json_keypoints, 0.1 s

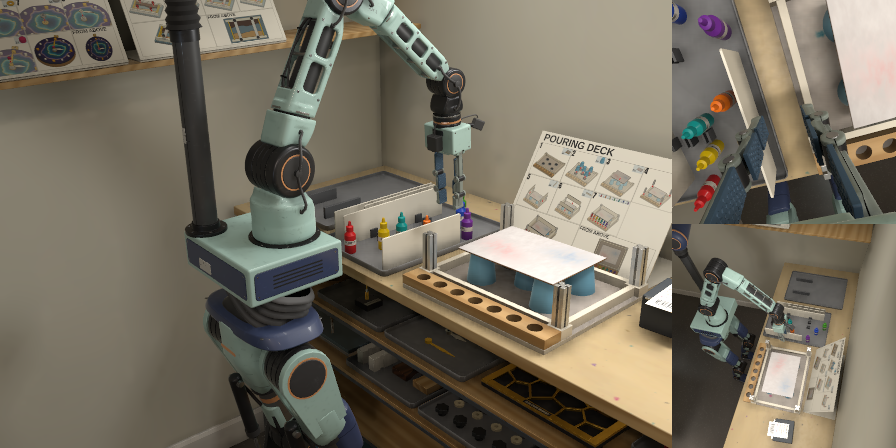R 484 -23 1035, 6 0 -100, -1 -100 0, 42. Base. Camera -726 -1227 1647, 55 75 -37, 80 -60 -4
{"arm": {"points": [476.1, -22.9, 1154.3, 484.2, 7.7, 1034.5, 483.5, -53.9, 1034.6]}, "base": [0.0, 0.0, 0.000]}

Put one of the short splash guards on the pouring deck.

{"arm": {"points": [462.3, 20.9, 1135.5, 465.0, 52.0, 1015.6, 463.8, -9.6, 1015.5]}}
